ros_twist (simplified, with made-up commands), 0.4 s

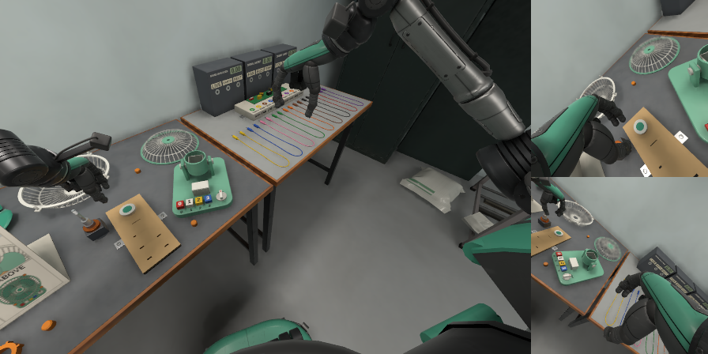R 500 -221 328, 1 0 -100, 82 58 0, 62, tips 15 8 125, 24 85 126, 7 86 126, -10 40 66, -21 39 59. L 526 262 151, 0 -4 -100, -95 -31 1, 32, tips 15 -23 124, 24 -70 126, 6 -71 125, -10 -40 66, -21 -39 59. Base. Camera 119 -26 531, 65 -23 -72, -30 -95 3

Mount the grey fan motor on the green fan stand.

right_twist: {linear: {x: 0.000, y: 0.000, z: 0.000}, angular: {x: 0.00, y: 0.00, z: 0.00}}
right_gripper: {position: 0.062}
right_thumb: {thumb_x: 0.000, thumb_y: 0.000, thumb_z: 0.000}
right_index: {index_x: 0.000, index_y: 0.000, index_z: 0.000}
right_middle: {middle_x: 0.000, middle_y: 0.000, middle_z: 0.000}
right_ring: {ring_x: 0.000, ring_y: 0.000, ring_z: 0.000}
right_little: {little_x: 0.000, little_y: 0.000, little_z: 0.000}
left_twist: {linear: {x: -0.027, y: 0.143, z: 0.000}, angular: {x: 0.07, y: 0.01, z: -0.65}}
left_gripper: {position: 0.032}
left_thumb: {thumb_x: 0.000, thumb_y: 0.000, thumb_z: 0.000}
left_index: {index_x: 0.000, index_y: 0.000, index_z: 0.000}
left_middle: {middle_x: 0.000, middle_y: 0.000, middle_z: 0.000}
left_ring: {ring_x: 0.000, ring_y: 0.000, ring_z: 0.000}
left_little: {little_x: 0.000, little_y: 0.000, little_z: 0.000}
cmd_vel: {linear: {x: 0.000, y: 0.000}, angular: {z: 0.000}}
